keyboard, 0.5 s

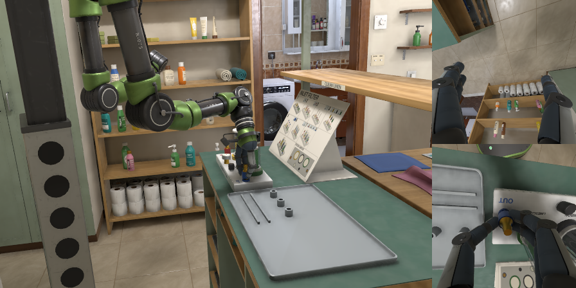R 78 421 1189, -3 100 8, -34 -9 93, 14, tips 0 -15 145, 12 16 146, -12 16 146. L -299 295 1683, 10 98 17, -98 7 19, 126, tips 0 75 145, 12 -74 147, -12 -74 147. Base. Camera 1345, -1 26 97, 100 5 0

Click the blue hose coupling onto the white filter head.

R> f12 x14 thumb 0 1 -2 index 0 1 1
